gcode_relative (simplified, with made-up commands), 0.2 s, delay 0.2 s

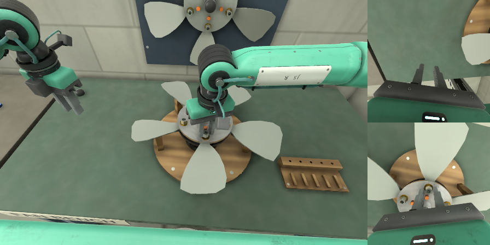R 433 -46 136, 0 0 -100, -34 94 0, 24. L 443 323 205, 0 0 -100, -29 -96 0, 26. Base. Head 3 50. Camera 132 5 532, 64 3 -77, 5 -100 0

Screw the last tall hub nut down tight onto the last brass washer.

T1 G91 G1 X0.0 Y0.0 Z0.0 A0.0 B0.1 C13.1 S0.0
